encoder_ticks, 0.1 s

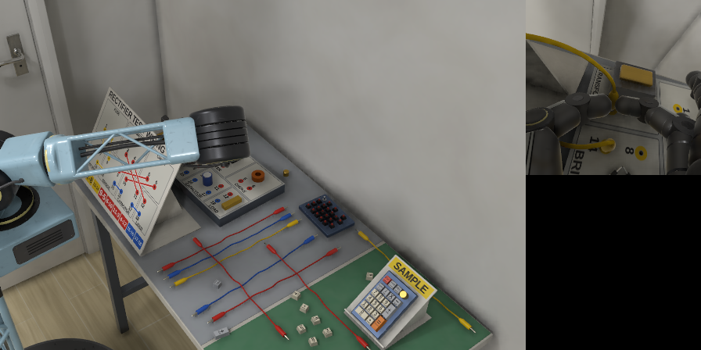R joints 43 76 52 115 11 18 -38, 618 231 64, 1 83 -55, 98 9 17, 3, tips 0 -14 159, 30 94 176, 0 12 161, -30 95 176. Torso joints 581. Base. Camera -205 -1207 1358, 49 58 -65, 76 -64 1
2538,2917,2642,3354,2176,2254,1615,3,0,-14,159,30,94,176,0,12,161,-30,95,176,581,0,0,2048

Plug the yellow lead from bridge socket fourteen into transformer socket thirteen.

2470,2825,2600,3384,2191,2174,1667,0,0,7,144,30,94,177,0,-19,137,-30,95,176,581,0,0,2048
